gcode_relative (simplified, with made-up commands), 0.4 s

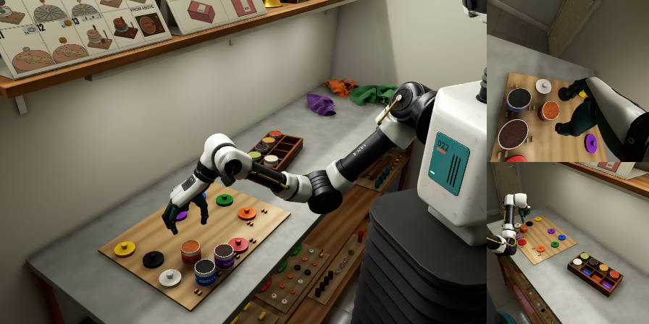R 568 -314 127, 0 0 -100, 99 10 0, 66, tips 15 7 124, 23 87 125, 7 87 125, -10 40 66, -22 40 60. Base. Camera 669 527 792, -25 -83 -50, -95 30 -1

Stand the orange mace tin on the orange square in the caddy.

G91 G1 X1.1 Y3.8 Z-13.9 A0.1 B0.1 C0.5 S65.7
